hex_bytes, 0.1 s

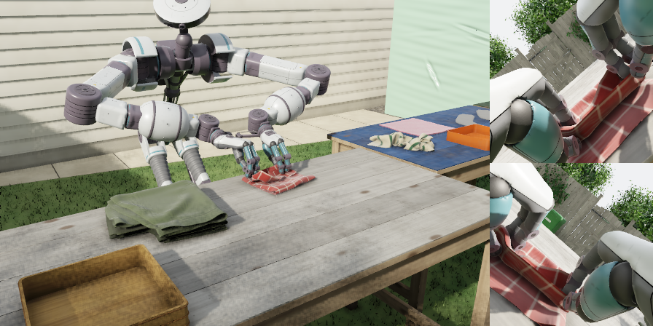R 7 546 1450, 31 85 -44, 65 -52 -55, 0, tips 23 59 152, 30 75 154, 6 58 151. L 125 561 1523, 30 85 -43, -29 51 81, 0, tips 23 -51 151, 29 -70 154, 6 -70 153. Base. Camera 1383, -1 33 94, 100 2 0

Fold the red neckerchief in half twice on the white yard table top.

7F78277E68027F47F9FFF8008008008008008008008008007F77DD7DE800800800FFF800800800800800800800800800800800800
